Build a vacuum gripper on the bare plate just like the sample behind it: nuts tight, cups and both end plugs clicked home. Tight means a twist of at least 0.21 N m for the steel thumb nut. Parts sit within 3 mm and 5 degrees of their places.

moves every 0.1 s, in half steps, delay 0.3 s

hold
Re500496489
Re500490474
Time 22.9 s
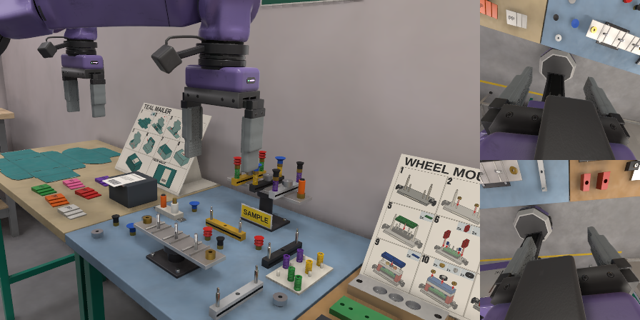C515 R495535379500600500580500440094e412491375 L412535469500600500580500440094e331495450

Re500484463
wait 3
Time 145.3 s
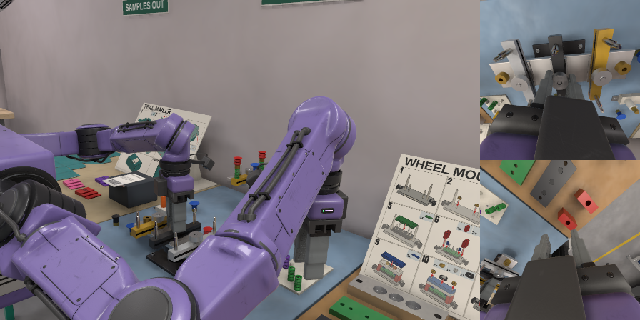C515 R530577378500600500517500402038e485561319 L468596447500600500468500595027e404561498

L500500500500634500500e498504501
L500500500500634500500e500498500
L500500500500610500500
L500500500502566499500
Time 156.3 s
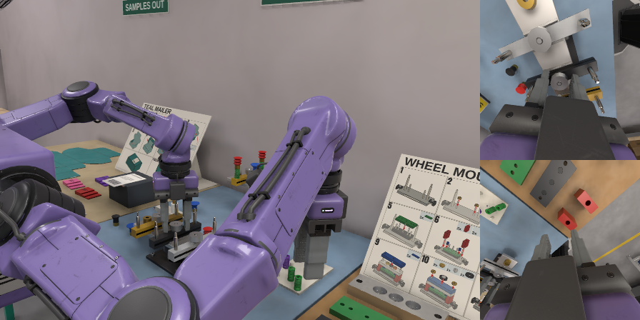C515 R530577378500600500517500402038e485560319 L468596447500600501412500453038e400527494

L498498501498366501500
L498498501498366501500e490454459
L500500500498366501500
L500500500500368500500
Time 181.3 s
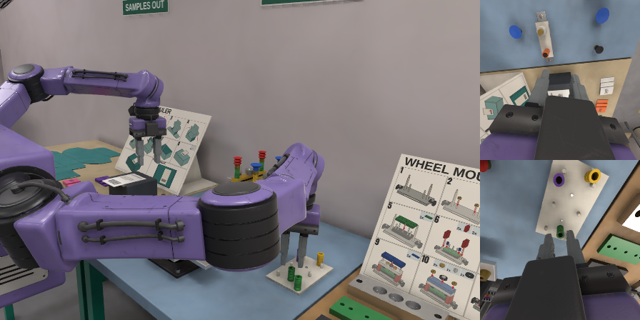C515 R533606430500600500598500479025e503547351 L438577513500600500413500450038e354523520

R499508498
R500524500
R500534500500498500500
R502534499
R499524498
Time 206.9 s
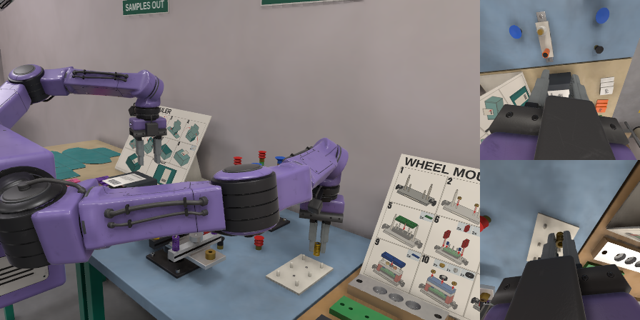C515 R547603447500600501598500480014e505546374 L438577513500600500413500450038e354524520

R386450517
R384454518
R380458518e491468499
R380462518e491472506
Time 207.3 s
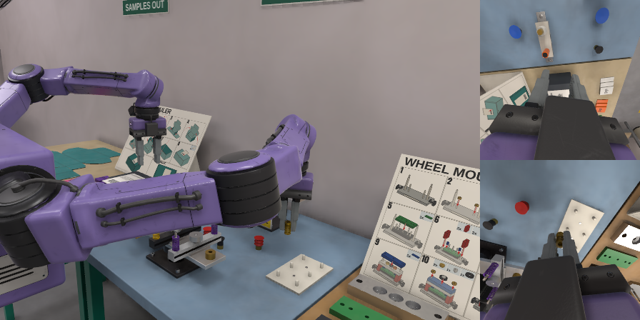C515 R528592450501600501598499480014e504540369 L438577513500600500413500450038e354523520

R378464519e490470513
R378468519e489466515
R378470519e487464522
R381476520e486466529
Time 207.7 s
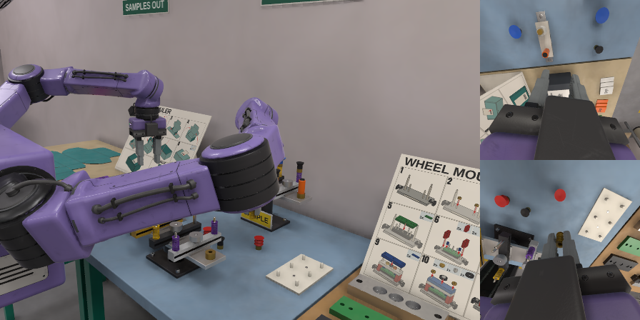C515 R507585453501600501598499480014e502534369 L438577513500600500413500450038e354524520

R387484519e487470531
R411500514e490482530
R441512509
R471514503
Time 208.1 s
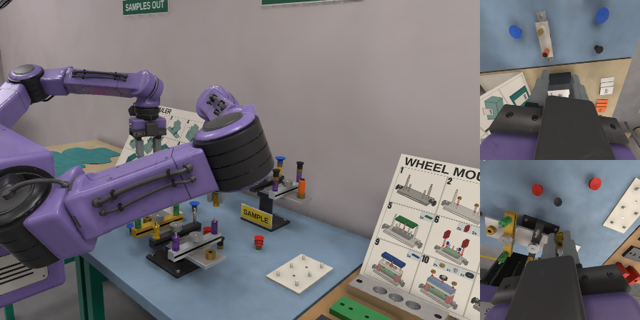C515 R488581456501600500598499480014e500529372 L438577513500600500413500450038e354523520

hold
R498502501
hold
hold
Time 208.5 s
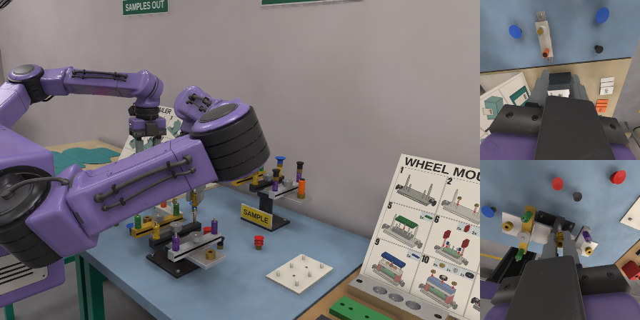C515 R478582457500600500598500480014e499527376 L438577513500600500413500450038e354523520

hold
R500502500
R500506500
R500510500
R498514501
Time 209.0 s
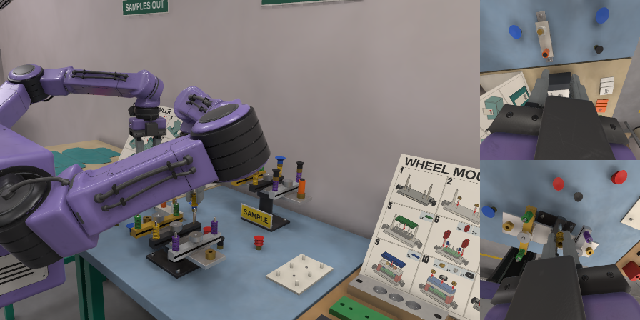C515 R478582457500600500598500480014e499527376 L438577513500600500413500450038e354523520

R500526500
R499536498
R499542498
R500538500
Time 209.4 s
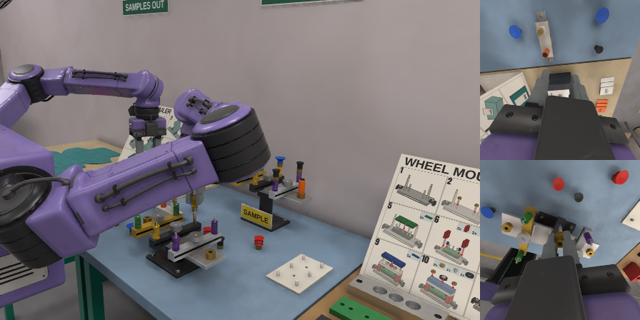C515 R477584457500600500598500480014e499528376 L438577513500600500413500450038e354523520

R500532500e506518504
R500526500e506518504
R500516500
hold
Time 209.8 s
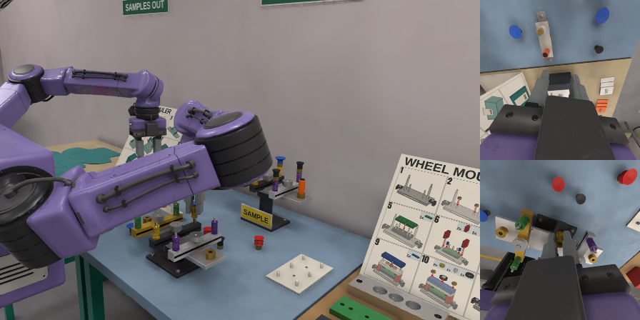C515 R478591457500600500598500480014e500531376 L438577513500600500413500450038e354523520

hold
R499500498500500500518
hold
hold
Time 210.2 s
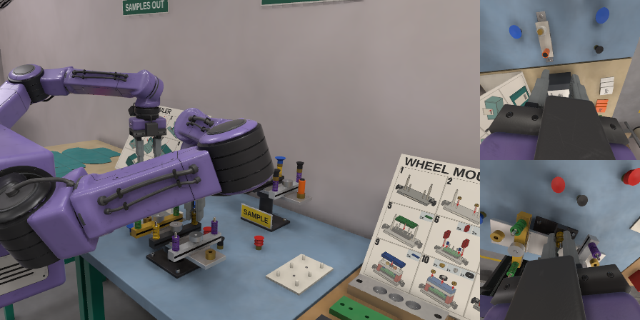C515 R478594457500600500598500480014e501532377 L438577513500600500413500450038e354523520

R500500500
R500496500
R501480502
R506458504
R522436511
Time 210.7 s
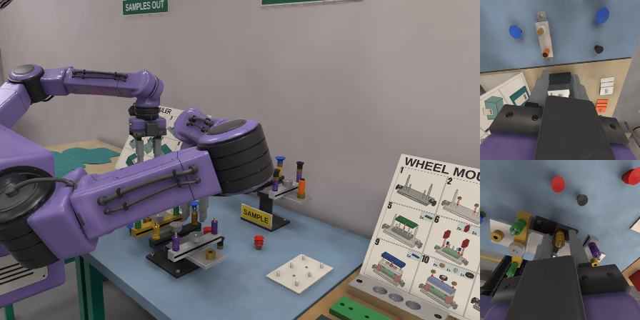C515 R478594457500600500598500480032e501532376 L438577513500600500413500450038e354523520

R542430520e490478508
R561460529e497496519
R569506533e504518526
R561558528e511536522
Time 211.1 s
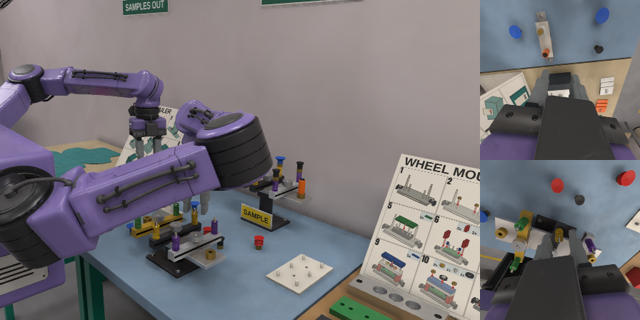C515 R480586458500600500598500480032e499528377 L438577513500600500413500450038e354523520

R542590520499500498500e514546518
R523604510e514550514
R512602504e513548510
R504584500e510540504
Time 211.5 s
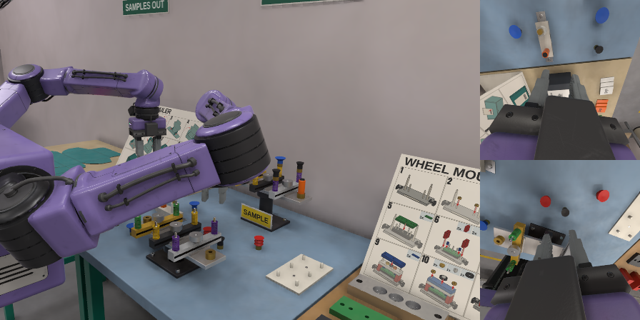C515 R491588464499600500598501480032e501533381 L438577513500600500413500450038e354523520

R502562499
R500534500
hold
hold
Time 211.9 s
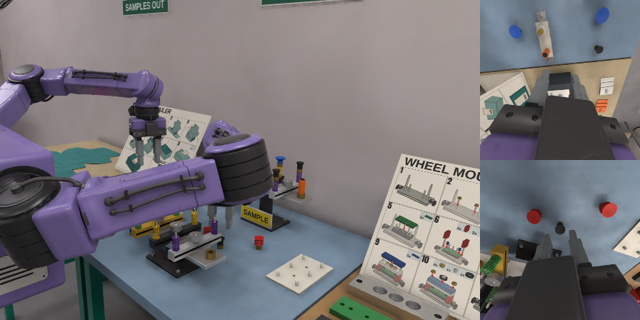C515 R493605465500600499598500480032e503540382 L438577513500600500413500450038e354523520

hold
R499518498
R499534498
R499542498
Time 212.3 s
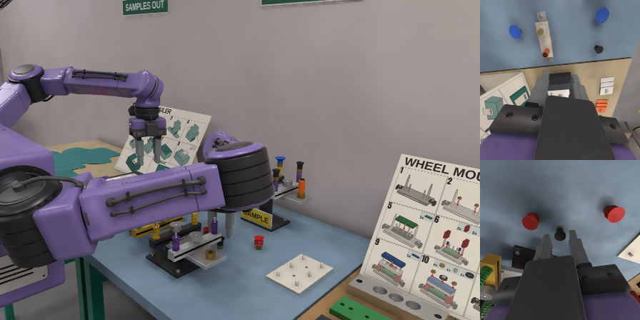C515 R493608465500600500598500480032e503541382 L437577513500600500413500450038e354523520

R497534499
R497520499
hold
R500502500501500502500
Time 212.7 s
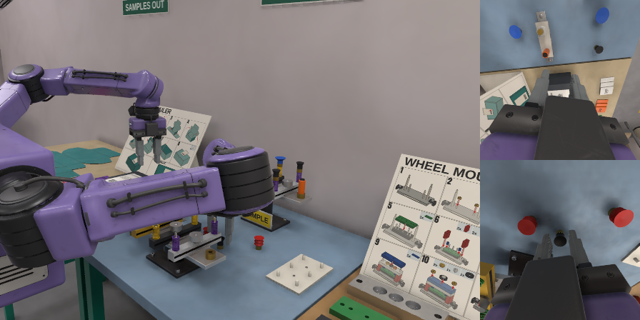C515 R493614464500600500598500480032e503543383 L438577513500600500413500450038e354523520

hold
hold
R500500500500500500468
hold
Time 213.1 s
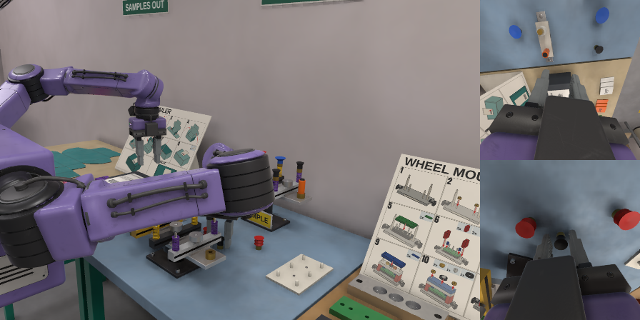C515 R493615464500600500598500480032e503544383 L438577513500600500413500450038e354523520

hold
hold
R500496500
R499474498e500494494
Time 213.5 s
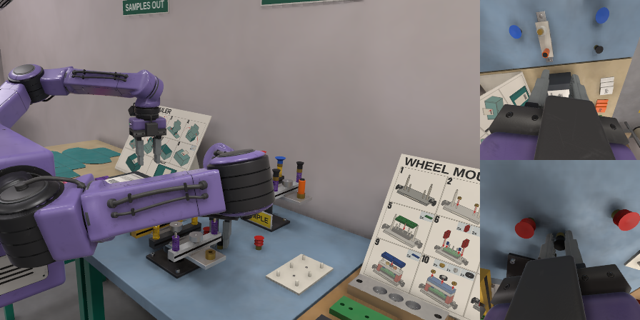C515 R493615464500600500598500480020e503544382 L438577513500600500413500450038e354523520

R499446496e498482490
R494412490e495464483
R487390479e492452475
R479382463
R470386447
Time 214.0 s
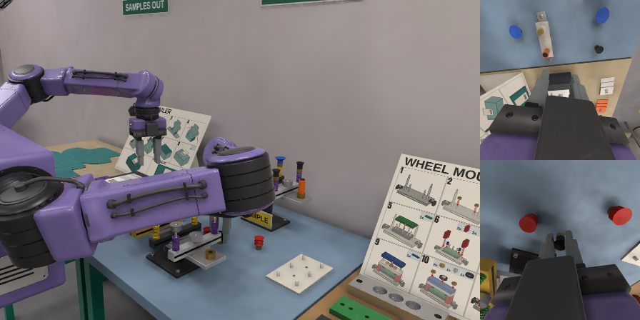C515 R493607464500600500598500480020e503541381 L438577513500600500413500450038e354523520

R460400428
R452416412e488466421
R444438397e489482412
R440460388e488498406
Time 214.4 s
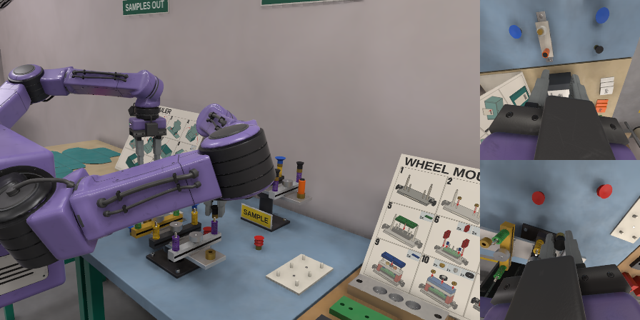C515 R488587455500600501598500480020e501531372 L438577513500600500413500450038e354523520

R440486386
R442506394
R455524419
R470532447
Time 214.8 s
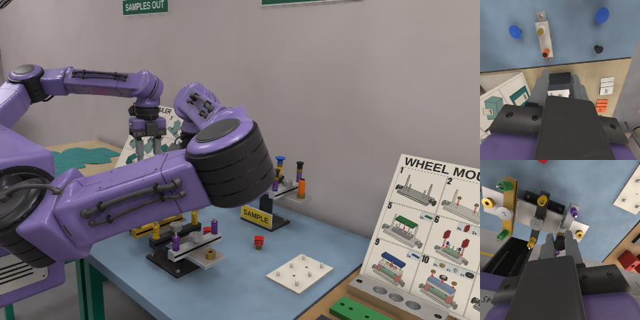C515 R478578436500600501598500480020e499530355 L438577513500600500413500450038e354523520

R486526475
R494514491
hold
hold
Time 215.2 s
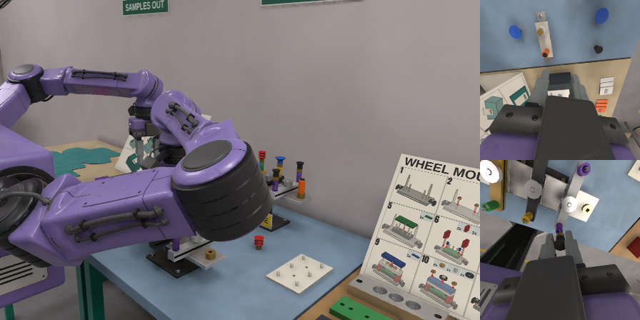C515 R472582425500600500598500480020e498533346 L437577513500600500413500450038e354523520

hold
R500504500
R498506501
R498510501
R498512501
